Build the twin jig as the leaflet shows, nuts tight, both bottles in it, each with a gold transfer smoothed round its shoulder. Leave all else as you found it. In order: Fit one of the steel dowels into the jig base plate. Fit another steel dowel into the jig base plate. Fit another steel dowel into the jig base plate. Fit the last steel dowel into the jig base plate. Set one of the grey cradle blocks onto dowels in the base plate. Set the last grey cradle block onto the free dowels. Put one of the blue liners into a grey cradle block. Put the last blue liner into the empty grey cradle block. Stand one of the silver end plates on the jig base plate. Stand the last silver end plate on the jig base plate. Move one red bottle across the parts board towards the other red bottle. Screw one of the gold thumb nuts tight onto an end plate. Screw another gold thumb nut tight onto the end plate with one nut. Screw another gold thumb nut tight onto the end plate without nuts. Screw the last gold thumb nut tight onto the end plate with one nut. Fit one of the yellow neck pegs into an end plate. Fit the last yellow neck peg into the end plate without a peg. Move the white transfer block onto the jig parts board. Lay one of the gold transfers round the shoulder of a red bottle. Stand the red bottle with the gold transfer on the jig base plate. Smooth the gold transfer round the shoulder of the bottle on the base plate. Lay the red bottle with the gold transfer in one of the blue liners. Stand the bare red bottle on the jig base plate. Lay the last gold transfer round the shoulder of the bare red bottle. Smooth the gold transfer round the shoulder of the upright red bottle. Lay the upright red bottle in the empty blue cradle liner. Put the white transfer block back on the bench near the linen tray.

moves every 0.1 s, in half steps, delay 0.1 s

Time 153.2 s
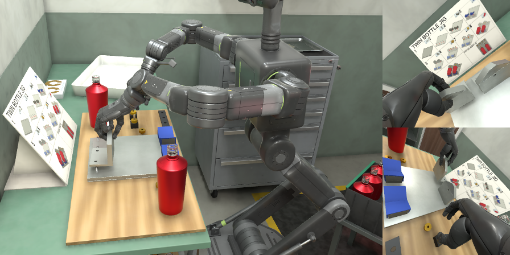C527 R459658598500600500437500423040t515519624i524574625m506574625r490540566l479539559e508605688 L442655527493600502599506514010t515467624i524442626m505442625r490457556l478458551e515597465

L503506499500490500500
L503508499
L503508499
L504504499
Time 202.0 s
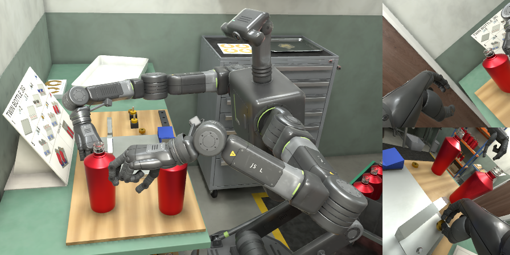C527 R431675516500600499554499416005t516543620i524563626m506561626r490540566l479539559e474631583 L471631430458591500591542502040t515481624i524425626m507426625r490460566l479461559e584627413

Rt499492504m500499499
Rt499493504m500500499
Rt499494503
Rt499494504
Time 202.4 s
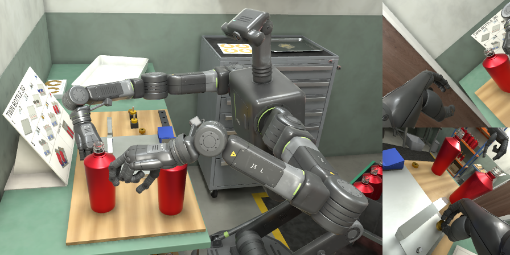C527 R431675516500600499554499416002t516545622i523563626m506561626r490540566l479539559e474631583 L471631430458591500591542502040t515481624i524425626m507426625r490460566l479461559e584627413

Rt499495503
Rt499495503
Rt499497503
hold
Rt499498502
Rt501509495i499490497m499490496r500500499l500501499
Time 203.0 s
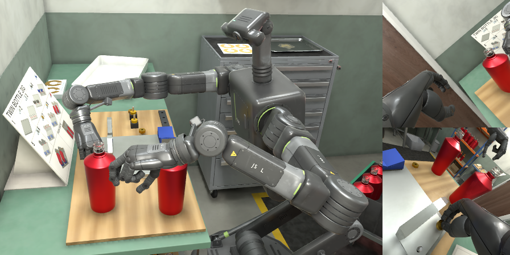C527 R431675516500600499554500416000t516547623i523562626m506562626r490540566l479539559e474631583 L471631430458591500591542502040t515481624i524425626m507426625r490460566l479461559e584627413

Rt504527482i497480492m499481490r500500497l501501498
Rt508541466i496474487m498472483l501500497
Rt507538469r500500497l501500497
Rr500500497
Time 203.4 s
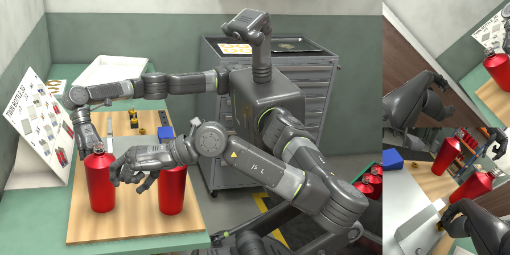C527 R431675515501600499554499416000t517550621i523557624m506558625r490540563l479539556e474631583 L471631430458591500591542502040t515481624i524425626m507426625r490460566l479461559e584627413

Rr500500497l500500498
Rr500500497l500500498
Rt508532473m499479487r500500497l500501498
Rm499479487r500501497l500501498
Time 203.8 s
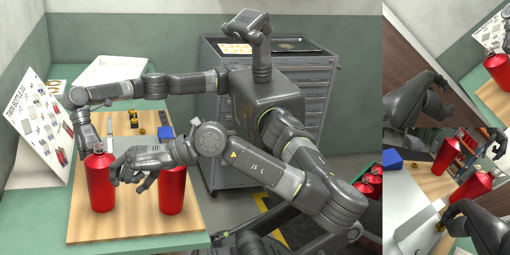C527 R431675515501600499554498416000t515555618i523556623m505555623r490540559l479540554e474632582 L471631430458591500591542502040t515481624i524425626m507426625r490460566l479461559e584627413

Rt500489506i500502502m501504502r500500507l500499506
R496516511504522501500e491506543
R496516511502548501500t500490505i500501502
R498518510502566501500i500499501
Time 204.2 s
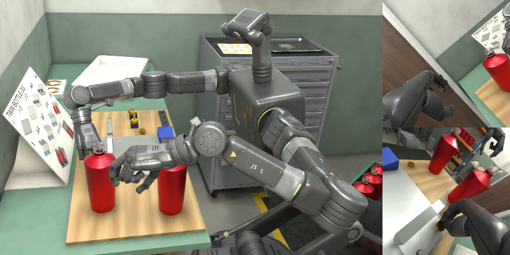C527 R431675516500600499540499408000t515550622i524557625m506559625r490540566l479539559e472632591 L471631430458591500591542502040t515481624i524425626m507426625r490460566l479461559e584627413

R499518508502576501500t502509496i499495498m500492496r500500499l500501499
R499518508502582501500t505529482i497485493m499482490r500500497l501501498
R500518506500584500500t509543465i495476487m498474484l501500497e501472562
R502518507501570498500t508540467i495477488r500500497l501500497e503466539
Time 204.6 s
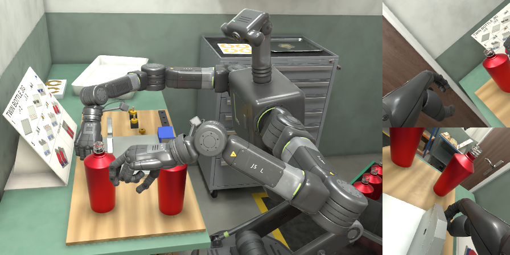C527 R431675515500600499484499401000t515555620i524555623m509558625r490540564l479539558e471629608 L471631430458591500591542502040t515481624i524425626m507426625r490460566l479461559e584627413

R503516510501540498500t508536470r500500497
Rr500500497l500500498
R498514510r500500497l500500498
Rr500500497l500501498
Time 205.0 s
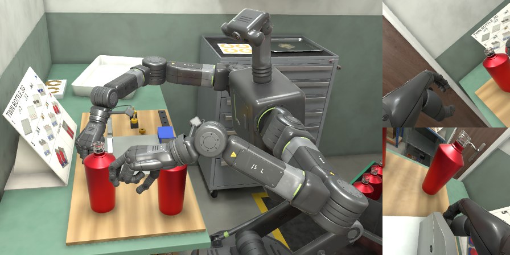C527 R431676515500600498467498406000t514555619i523554623m505557624r491540560l479539555e471626610 L471631430458591500591542502040t515481624i524425626m507426625r490460566l479461559e584627413

Rt508533473i496481490m499478487l500500499
Rt505515489i498492496m500489493r500500502l501500501
R500512511t501485502i500507501m501504499r500500504l500500503
Rt500470505i500515502m501512501r500499504l500499503
R499514508i501515503m500511502
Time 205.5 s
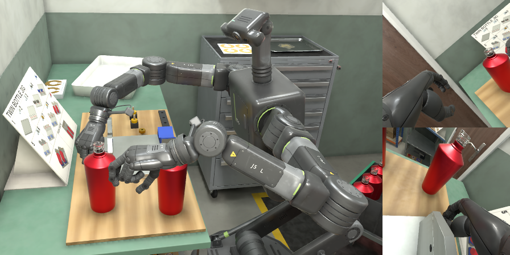C527 R431676516500600498467498406000t514550619i523556623m506559623r491540562l479540556e471626610 L471631430458591500591542502040t515481624i524425626m507426625r490460566l479461559e584627413

Rt500477505i500516503m500508502r500500502l500500502
R502514507t500476505i500504501l500500502
Rt500474505i500499500r499500502
Rt500471505r499500502l500500502
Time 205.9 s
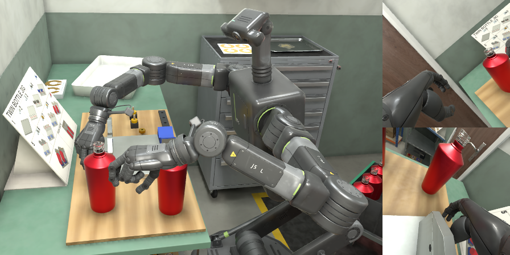C527 R431675515500600498467498406016t515540620i524571626m506569625r491539564l479539558e471626610 L471631430458591500591542502040t515481624i524425626m507426625r490460566l479461559e584627413

R502514511503500499500t500469505r500501501
R502514511503484499500t500467505r500501501
R504516512503466499500t500465504
R503516514503456499500t500464503
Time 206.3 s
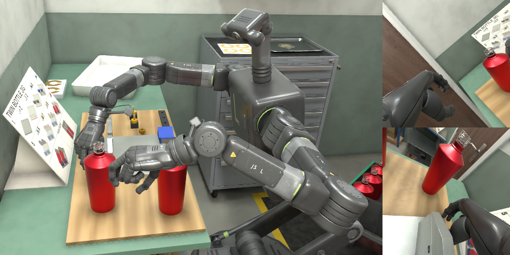C527 R430675515500600498474498403018t516536621i524569626m506569625r490540566l478539560e471628608 L471631430458591500591542502040t515481624i524425626m507426625r490460566l479461559e584627413

R503518516503452499500t501463503
R502518518503452499500t501462503
R501518520504452499500t501461503
R510518531504466501500t501460503
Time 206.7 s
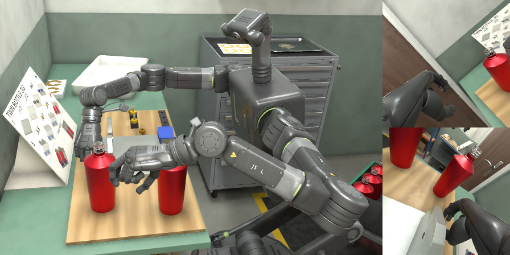C527 R431675514500600498508498400020t516535621i524569626m506569625r490540566l478539560e471632601 L471631430458591500591542502040t515481624i524425626m507426625r490460566l479461559e584627413

R519518547t501459502e500504536
R492518546t504457502
R447516530t510453503
R434518506t509455502
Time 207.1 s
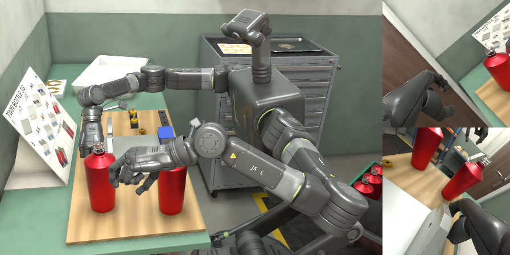C527 R431676519499600499519499402041t514515625i524571626m506570625r490540566l478539560e471632601 L471631430458591500591542502040t515481624i524425626m507426625r490460566l479461559e584627413

R463510467t500512501i498492499
R508500456t497527501i498492499
R549496475t497527500i499498499
R572496507i500501500e492498567
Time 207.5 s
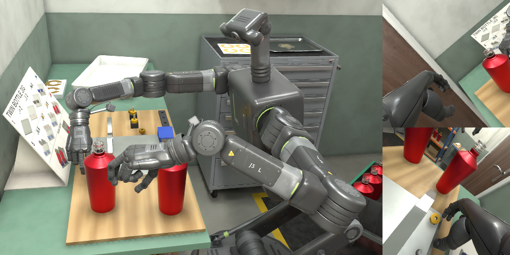C527 R426678513500600500518500402039t516515625i523568625m506569625r490540566l478539560e472633594 L471632430458591500591542502040t515481624i524425626m507426625r490460566l479461559e584627413

R558498534t499506499
R527498548499500497500t504507500
R477500539
R439500510t501501500
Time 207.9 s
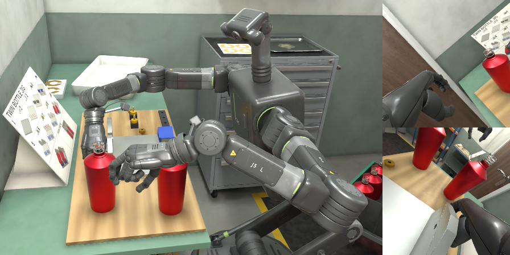C527 R435677519500600500518500402033t515524625i523569625m507574626r490540566l478539560e471633605 L471631430458591500591542502040t515481624i524425626m507426625r490460566l479461559e584627413

R425500490m499493498
R451500471i499495499m499494498
R498498459i499495499m500499500
R541496475i500499500e498496512
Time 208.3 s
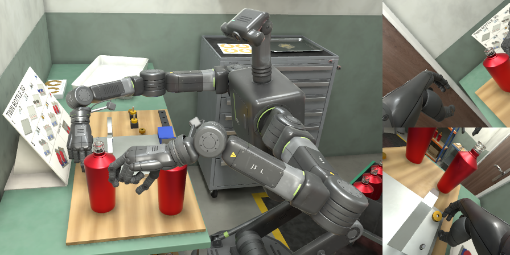C527 R424678515501600500518500402030t515525624i524570625m506568625r490540566l478539560e472633590 L471632430458591500591542502040t515481624i524425626m507426625r490460566l479461559e584627413

R570496502e491498565
R564498528e493500578
R536498543e499504561
R489498541t504505500e501504526
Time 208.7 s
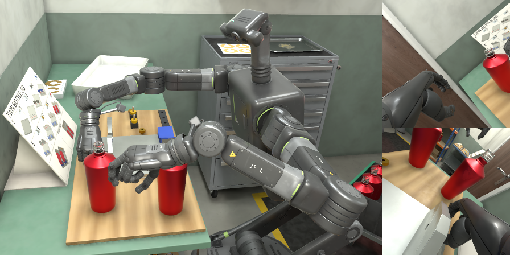C527 R435678516500600500519500402032t514522625i524569626m506569625r490540566l478539560e471632605 L471631431458591500591542502040t515481624i524425626m507426625r490460566l479461559e584627413

R447498517t501501500e501502468
R423502495e502498418
R443500475t499500500m499492498
R487500459i499493499m500498499
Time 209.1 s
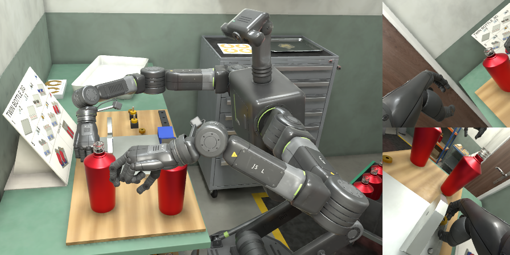C527 R425678518501600500518500402032t516524625i524572626m506570626r490540566l478539560e471632593 L471631430458591500591542502040t515481624i524425626m507426625r490460566l479461559e584627413

R534496470i500498500
R565496498m500501500
R564498517499498502500i500501500
R525500520500486500500t506501500
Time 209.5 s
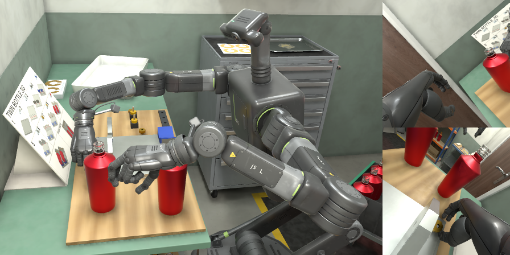C527 R431677514500600500518500402033t508521625i524569626m506569625r490540566l478539560e471633600 L471631430458591500591542502040t515481624i524425626m507426625r490460566l479461559e584627413

R488498515499478497500t507505500
R480498508499474497500t503503499
R494500504500474500500t500501500
R501498503500474500500
